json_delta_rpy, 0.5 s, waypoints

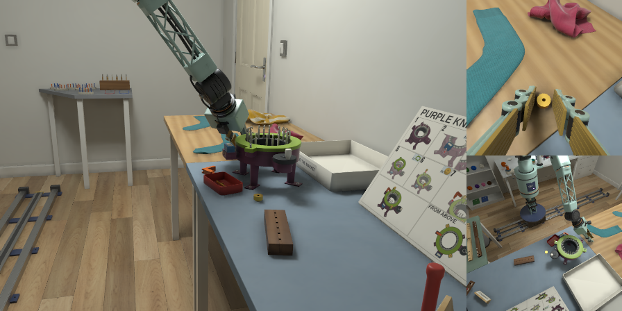R 1113 184 790, 45 50 -74, 74 -67 0, 34. Camera 707 -1201 1177, 25 93 -28, 97 -25 2

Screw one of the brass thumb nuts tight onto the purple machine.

{"arm": {"position": {"x": 0.6, "y": 0.5, "z": 0.3}, "rotation": {"roll": 0.0, "pitch": -0.2, "yaw": -0.4}, "grip": 0.07}}
